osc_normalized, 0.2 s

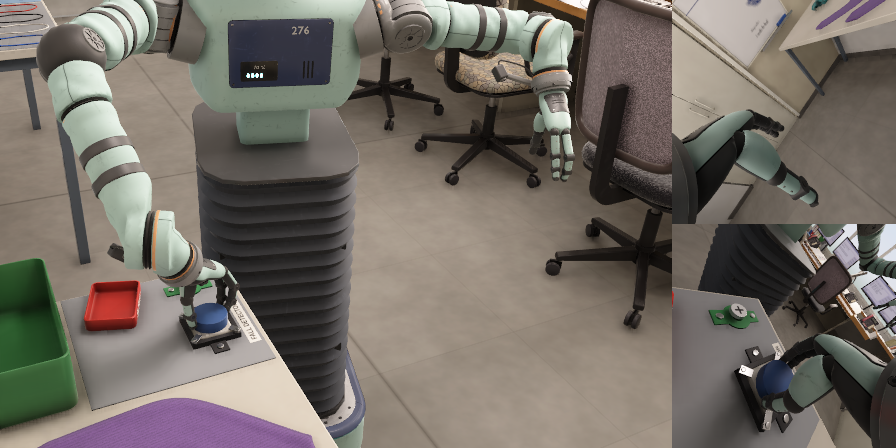R 507 -167 30, 0 0 -100, -63 78 0, 46, tips 11 9 105, 17 67 105, 3 68 105. L 381 411 181, 0 0 -100, -100 0 0, 81, tips 13 10 103, 18 -89 104, 3 -89 105. Base. Camera 1423 -189 718, -84 20 -51, 21 98 4

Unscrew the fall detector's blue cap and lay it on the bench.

[0.007, -0.004, 0.003, 0.001, -0.001, 0.715, 0.24, 0.000, 0.000, 0.000, 0.000, 0.000, 0.000, 0.000, 0.000, 0.000, -0.001, 0.003, -0.001, 0.000, 0.000, 0.000, -1.00, 0.000, 0.000, 0.000, 0.000, 0.000, 0.000, 0.000, 0.000, 0.000, 0.000, 0.000, 0.000]
